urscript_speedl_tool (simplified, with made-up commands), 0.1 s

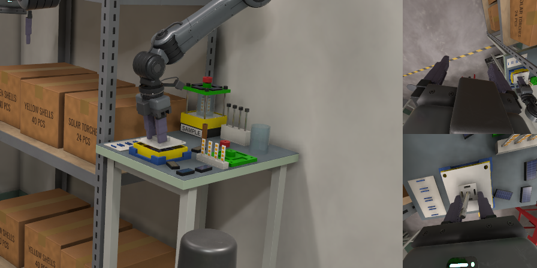R -89 496 1829, 15 98 14, 70 0 -72, 37. L -532 267 1931, 0 100 0, 97 0 24, 94. Base. Camera 1339, 2 25 97, 100 -8 0

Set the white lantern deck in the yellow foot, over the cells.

right: speedl(in_tool([0.000, 0.000, 0.008, 0.00, 0.00, 0.00]), a=5)
right: rq_move(182)
left: speedl(in_tool([0.000, 0.000, 0.000, 0.00, 0.00, 0.00]), a=5)
left: rq_move(0)
set_base([0.000, 0.000, 0.00])
